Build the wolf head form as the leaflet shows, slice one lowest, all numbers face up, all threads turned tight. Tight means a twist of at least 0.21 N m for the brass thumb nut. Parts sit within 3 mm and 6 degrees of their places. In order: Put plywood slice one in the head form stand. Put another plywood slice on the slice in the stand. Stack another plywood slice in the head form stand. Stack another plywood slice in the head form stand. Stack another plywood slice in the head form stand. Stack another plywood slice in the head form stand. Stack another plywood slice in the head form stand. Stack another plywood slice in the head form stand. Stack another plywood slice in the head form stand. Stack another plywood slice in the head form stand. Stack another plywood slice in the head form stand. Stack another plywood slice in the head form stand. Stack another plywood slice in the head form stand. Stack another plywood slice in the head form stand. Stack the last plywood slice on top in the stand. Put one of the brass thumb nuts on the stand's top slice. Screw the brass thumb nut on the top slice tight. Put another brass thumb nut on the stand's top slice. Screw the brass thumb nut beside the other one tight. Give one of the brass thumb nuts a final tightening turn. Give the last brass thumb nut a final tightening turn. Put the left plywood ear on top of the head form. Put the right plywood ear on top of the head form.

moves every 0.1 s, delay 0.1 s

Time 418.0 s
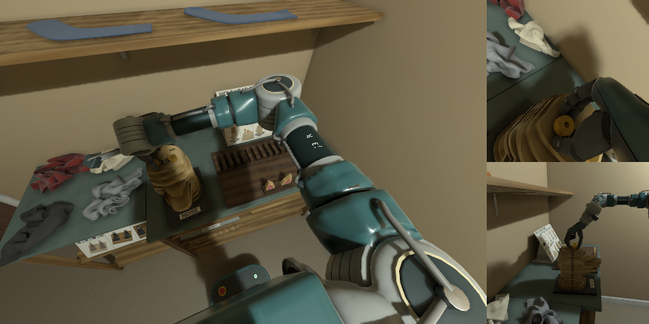C553 R422610334501600501432500573031t515523625i524570626m506569625r490541561l478540555e519552331 E480553

R500500500499459501500r500498503l501499503
R499499499499461500500i500499500r500500502l500500502
R499499499499462500500m501500501r500500501l500500501
R499499499499463501500
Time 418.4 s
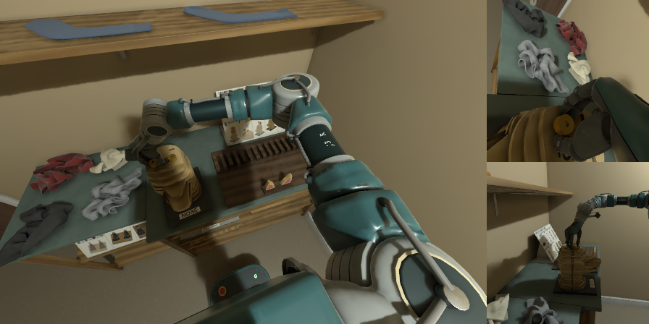C553 R422610334501600501402501517031t515524625i524570626m506570625r490540565l479539559e527552332 E480553

R499500499499461501500t500506499i500495499m500497500
R499500499500457500500t500507500i500494500m500494500e475529494
R499500498500456500500i500495500
R499500497500469500500t501504499i500498499m500499499
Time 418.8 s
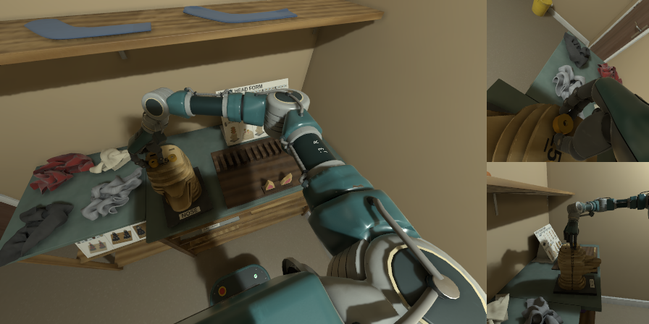C553 R422610335500600500405500468026t515526624i524566625m506568625r490540566l479539560e522561331 E480553

R499499498500489500500t501514495i499493497m500496497r500500498l500500498
R500500499501515500500t501524491i498490496m499492496r500500497l501500497
R500500499501536500500t501526491i498489497m499491497r500500497
R500499498501544500500t502527490i498488496r500500497l501501497
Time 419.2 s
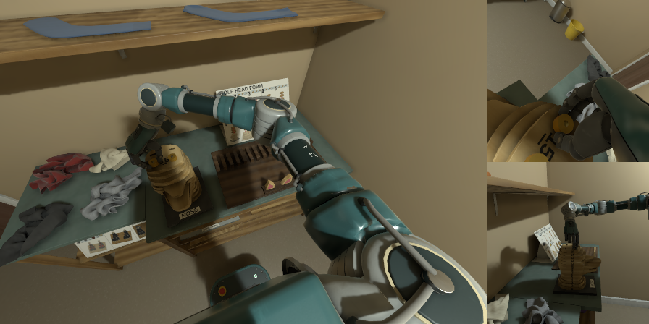C553 R422609334500600499420500440021t516528624i524565625m506564624r490540565l479539558e519564330 E480553

R499499499501543500500t503527490i498486496m500490496r500500497e519480505
R498500499500541500500m500489495r500500497l500500498
R498499499500540500500t504526491m500489496r500500497l500500498e503490501
R498499499500540500500t503525491i498488496m500491497l500500498
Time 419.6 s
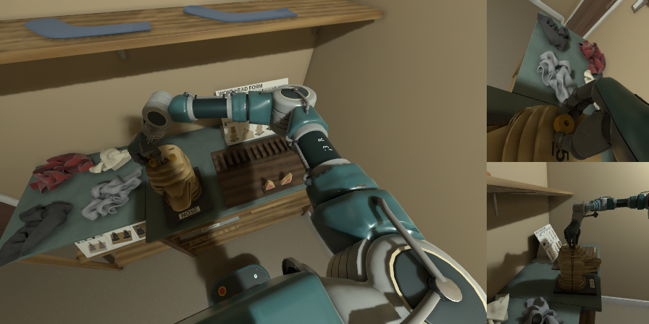C553 R422609335500600500400500497019t514530624i524564625m506563624r490540561l479540555e527557332 E480553

R498500499501542500500t503523492i498489497m500492497r500501498l500501498
R499500499501547500500t503521493i499491497m500494497r500501498l500501498
R498499499501551500500t503519494i499492498m500495498e470496495
R498499499500553499500t503518495r499501499l500501499
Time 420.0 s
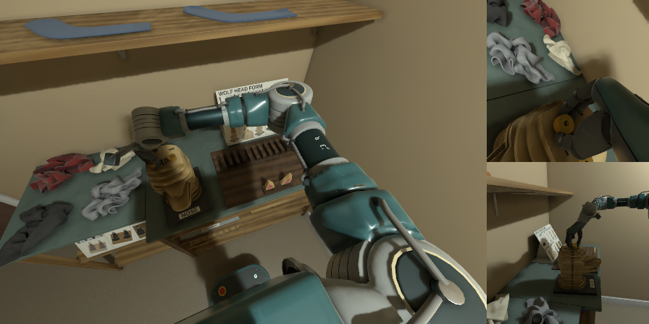C553 R422610335500600500421500562020t514529624i524564625m506563624r490541558l479541552e523556332 E480553

R498499500500554499500
R498499500501555499500t503518495i499493498r500501499e454504484
R499499499501555499500t503512497i499496499m500497499
R499499499501555499500t502503499i500499500m500499500e452505477
